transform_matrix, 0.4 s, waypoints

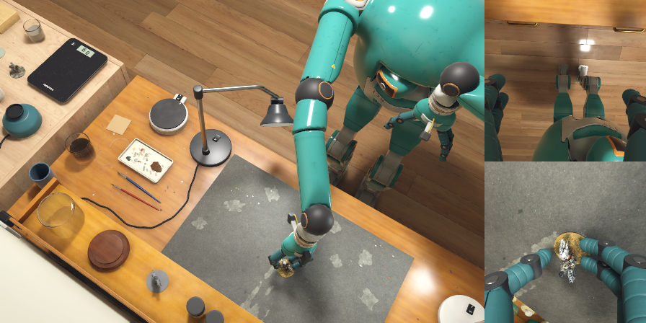R 711 -27 39, 27 -9 -96, -71 66 -26, 31, tips 0 -24 145, 12 24 146, -12 25 146. L 329 99 267, 0 0 -100, 0 -100 0, 126, tips 0 75 145, 12 -74 147, -12 -74 147. Camera 1032 28 1212, -39 -24 -89, -54 84 1
right matrix: -0.652 -0.709 0.270 0.711 -0.750 0.656 -0.086 -0.027 -0.116 -0.259 -0.959 0.039; gripper: 0.031; thumb: 0.000 -0.024 0.145; index: 0.012 0.024 0.146; middle: -0.012 0.025 0.146
left matrix: 1.000 0.000 0.000 0.329 0.000 -1.000 0.000 0.099 0.000 0.000 -1.000 0.267; gripper: 0.126; thumb: 0.000 0.075 0.145; index: 0.012 -0.074 0.147; middle: -0.012 -0.074 0.147

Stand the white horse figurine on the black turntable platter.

right matrix: -0.652 -0.708 0.272 0.713 -0.749 0.657 -0.087 -0.028 -0.117 -0.261 -0.958 0.037; gripper: 0.020; thumb: 0.000 -0.015 0.143; index: 0.012 0.017 0.145; middle: -0.012 0.018 0.145
